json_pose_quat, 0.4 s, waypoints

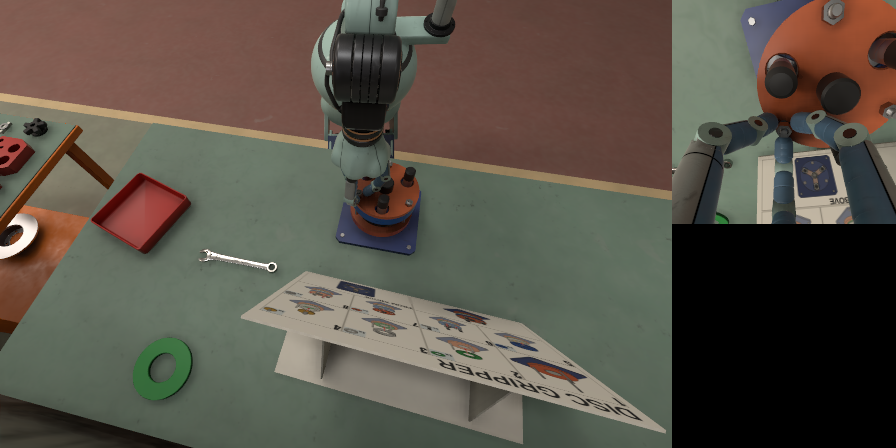R 481 -47 123, 0 1 -100, 80 60 0, 15, tips 0 -15 147, 14 8 147, -14 8 147. Base. Camera 817 -82 614, -48 -1 -88, 1 100 -2
{"arm": {"position": [0.481, -0.047, 0.123], "rotation": [0.002, -0.446, -0.895, -0.002], "gripper": 0.015, "thumb": [0.000, -0.015, 0.147], "index": [0.014, 0.008, 0.147], "middle": [-0.014, 0.008, 0.147]}, "base": [0.000, 0.000, 0.000]}

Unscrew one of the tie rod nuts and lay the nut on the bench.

{"arm": {"position": [0.480, -0.047, 0.123], "rotation": [0.001, -0.447, -0.895, -0.002], "gripper": 0.000, "thumb": [0.000, -0.009, 0.144], "index": [0.005, 0.003, 0.144], "middle": [-0.006, 0.003, 0.143]}}
